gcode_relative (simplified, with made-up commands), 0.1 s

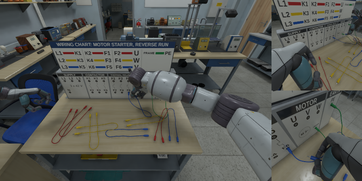R 808 1 950, 11 46 -88, 40 -83 -38, 0, tips 24 43 133, 27 68 136, 9 56 78. L 643 542 1021, -16 -47 -87, -94 34 -1, 13, tips 24 -35 133, 26 -82 136, 8 -54 93. Base. Head 0 38. Camera 162 0 1520, 79 0 -62, 0 -100 0

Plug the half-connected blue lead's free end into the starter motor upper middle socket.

T1 G91 G1 X5.6 Y-15.4 Z9.4 A1.9 B0.5 C-6.2 S0.0
T2 G91 G1 X0.0 Y0.0 Z0.0 A0.0 B0.0 C0.0 S12.8
